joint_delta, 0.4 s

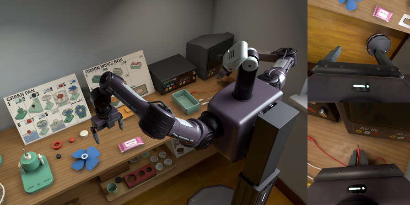R joints 83 79 -102 87 -42 -3 86, 558 -489 62, 49 2 -87, 18 -98 8, 11. L joints 7 138 -6 104 -79 47 103, 361 468 354, 0 0 -100, 0 -100 0, 110. Torso joints 693. Base. Camera -415 776 1254, 60 -43 -67, -62 -78 -5

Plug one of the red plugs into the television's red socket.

R473487514423520513582489 L499500500499500500500500 B500500500
